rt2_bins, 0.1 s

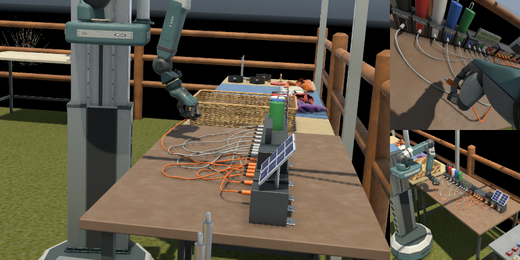R 142 376 80, -27 6 -96, 62 78 -12, 0, tips 18 36 105, 19 56 107, 7 44 64. Base. Camera 2288 342 498, -98 3 -21, 2 100 4

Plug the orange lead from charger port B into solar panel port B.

0 142 131 134 126 137 107 255 128 128 128 128 128 128 128 128 128 128 128 128
